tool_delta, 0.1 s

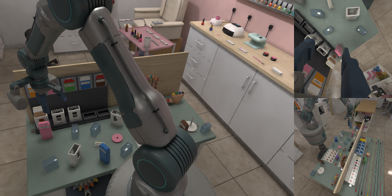R -350 633 642, 0 100 0, -54 1 -84, 73. Base. Camera 878, 7 63 77, 99 -12 0

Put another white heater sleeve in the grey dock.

R500500519 B500500500
